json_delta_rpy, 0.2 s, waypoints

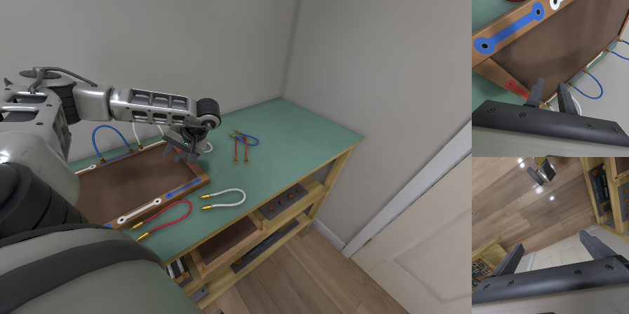R 300 -290 1054, 0 0 -100, 56 83 0, 110. L 335 458 935, -25 61 -75, -46 61 65, 28. Base. Head 35 41. Camera 108 49 1299, 61 44 -66, 58 -81 0

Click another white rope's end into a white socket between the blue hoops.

{"right": {"position": {"x": 0.0, "y": -0.1, "z": -0.1}}, "left": {"position": {"x": -0.9, "y": -23.9, "z": -2.5}, "rotation": {"roll": -3.9, "pitch": 6.4, "yaw": -6.2}}}
